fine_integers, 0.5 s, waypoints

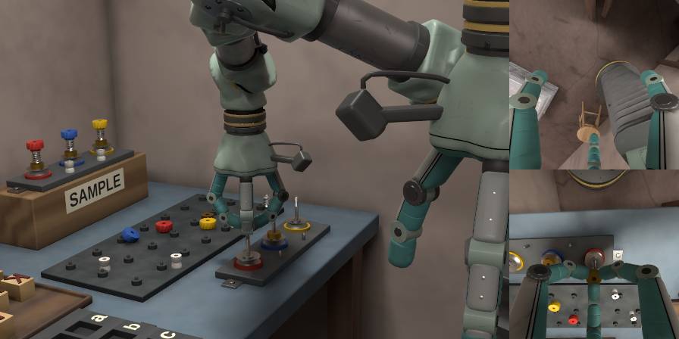R 215 -516 68, 0 0 -100, 99 -10 0, 16, tips 0 -17 132, 13 8 132, -14 8 132. L 444 87 258, 0 0 -100, 0 -100 0, 142, tips 0 82 147, 71 -41 147, -71 -41 147. Base. Camera 826 362 468, -56 -78 -28, -81 59 -2
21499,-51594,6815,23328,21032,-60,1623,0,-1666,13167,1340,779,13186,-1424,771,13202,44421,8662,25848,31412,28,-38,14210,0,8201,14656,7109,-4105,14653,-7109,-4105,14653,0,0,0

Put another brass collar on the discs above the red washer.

21541,-51626,2893,23328,21029,-49,152,0,-1194,12889,479,429,12608,-626,389,12718,44410,8663,25850,31404,28,-41,14210,0,8202,14656,7109,-4105,14653,-7109,-4105,14653,12,4,2
